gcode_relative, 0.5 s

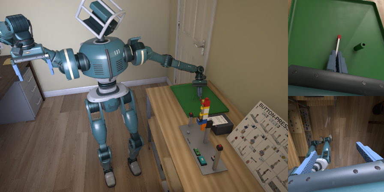R 328 -351 547, 0 0 -100, 0 -100 0, 110. L 150 696 23, 57 -29 -77, -44 -90 1, 4. Base. Camera 1194 -213 916, -77 31 -56, 40 92 -4

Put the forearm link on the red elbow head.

T2 G91 G1 X0.3 Y-0.3 Z19.9 A0.0 B0.0 C0.0 S0.4
